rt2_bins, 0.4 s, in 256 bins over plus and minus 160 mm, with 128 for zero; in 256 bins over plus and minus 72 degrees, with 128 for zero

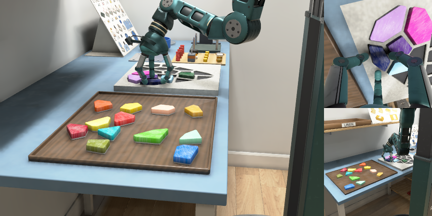R 400 -169 41, 3 -12 -99, -73 -68 6, 55, tips 0 -35 152, 33 19 153, -29 17 152. Base. Camera 262 1184 395, 8 -94 -32, -100 -8 0

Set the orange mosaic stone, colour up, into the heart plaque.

0 149 170 150 131 129 125 130 128 125 128 129 129 128 125 129 128 128 128 128
